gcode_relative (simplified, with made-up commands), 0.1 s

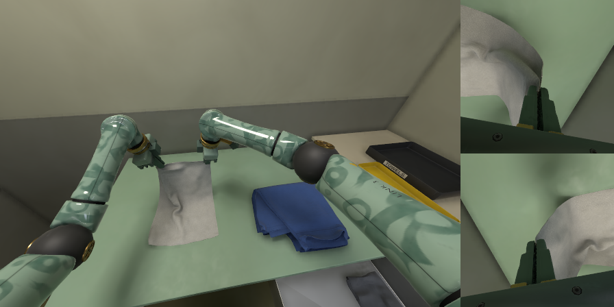R 629 14 998, 30 16 -94, -95 -1 -31, 2. L 629 196 1000, 30 -21 -93, 95 2 30, 3. Base. Head -8 38. Camera 145 -11 1406, 78 -11 -62, -14 -99 0

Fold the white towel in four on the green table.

T1 G91 G1 X-9.5 Y-2.0 Z-5.5 A0.1 B0.3 C0.0 S3.4
T2 G91 G1 X-9.6 Y-2.3 Z-5.3 A0.2 B0.3 C-0.2 S4.1
